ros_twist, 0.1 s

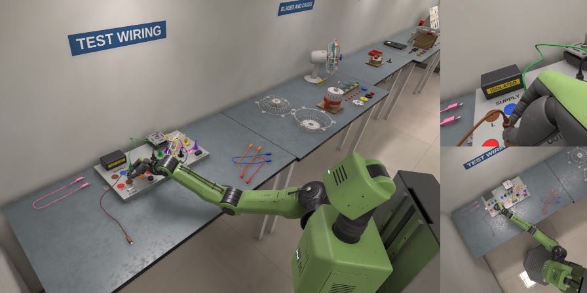R 770 -393 69, 68 25 -69, 35 -94 0, 1, tips 16 36 124, 16 58 125, 7 46 63, -10 43 56. Base. Camera 369 490 957, 3 -80 -61, -99 -10 9

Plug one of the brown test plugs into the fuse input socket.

twist: {linear: {x: -0.001, y: -0.003, z: -0.018}, angular: {x: 0.00, y: 0.00, z: 0.00}}
gripper: {position: 0.000}
thumb: {thumb_x: 0.000, thumb_y: 0.000, thumb_z: 0.000}
index: {index_x: 0.000, index_y: 0.000, index_z: 0.000}
middle: {middle_x: 0.000, middle_y: 0.000, middle_z: 0.000}
ring: {ring_x: 0.000, ring_y: 0.000, ring_z: 0.000}
cmd_vel: {linear: {x: 0.000, y: 0.000}, angular: {z: 0.00}}
